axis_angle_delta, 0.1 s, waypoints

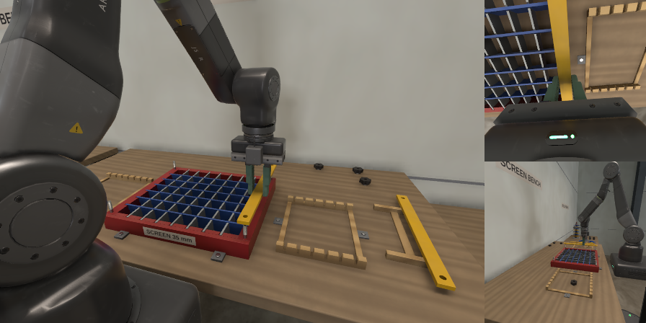R 400 -161 92, -1 0 -100, 1 -100 0, 24. Base. Camera -61 -279 345, 88 30 -36, 31 -95 -2

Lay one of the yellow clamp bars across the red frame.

position: 0.0 0.2 -0.1; rotation: 0.48 -0.72 0.51 0.6; gripper: 0.0
base: 0.0 0.0 0.0
